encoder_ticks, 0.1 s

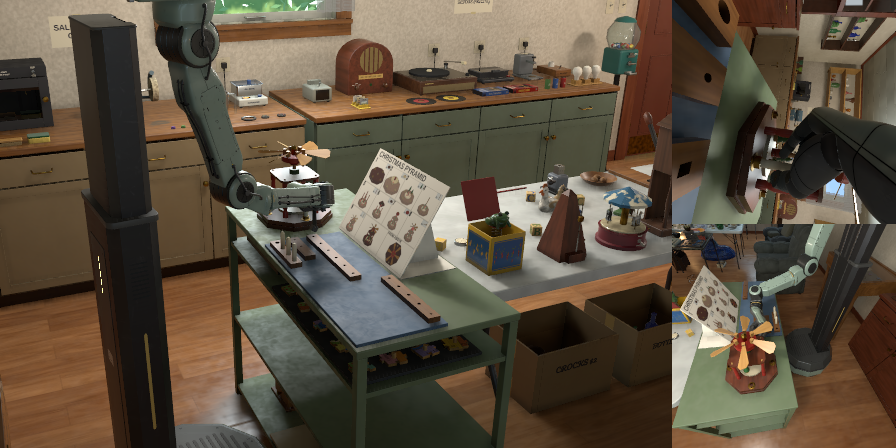R joints -14 11 68 73 -65 -157, 566 333 884, 63 57 -53, -61 78 13, 11, tips 20 35 149, 21 78 150, 8 52 89, -13 48 79. Torso joints 786. Base. Camera -529 -1707 1772, 47 79 -38, 86 -51 1
1884,2170,2824,2880,1308,267,11,20,35,149,21,78,150,8,52,89,-13,48,79,786,0,0,2048

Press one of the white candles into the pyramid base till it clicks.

1893,2127,2907,2840,1288,312,12,20,35,149,21,78,150,8,52,89,-13,48,80,786,0,0,2048
